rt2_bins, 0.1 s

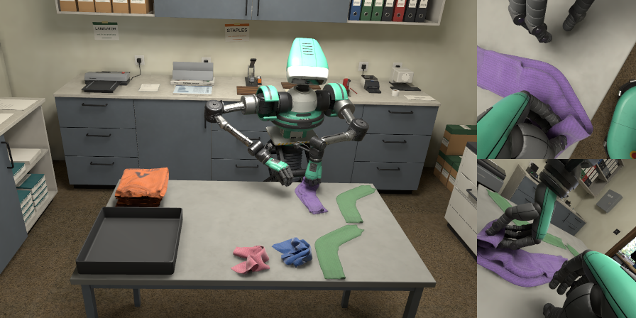R 490 -229 55, 28 25 -93, 68 63 38, 20, tips 15 29 124, 21 65 125, 4 65 125, -13 65 122, -28 68 110. L 450 -77 33, -49 37 -79, -62 48 62, 1, tips 17 -42 123, 21 -59 126, 4 -57 125, -13 -51 122, -28 -53 109. Base. Camera 2092 -903 1012, -87 23 -44, 25 97 3

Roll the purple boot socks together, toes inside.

0 128 128 128 128 128 128 200 128 128 128 128 128 128 128 128 128 128 128 128 128 128 128 128 128 127 129 128 128 255 128 128 128 128 128 128 128 128 128 128 128 128 128 128 128 128 128 128
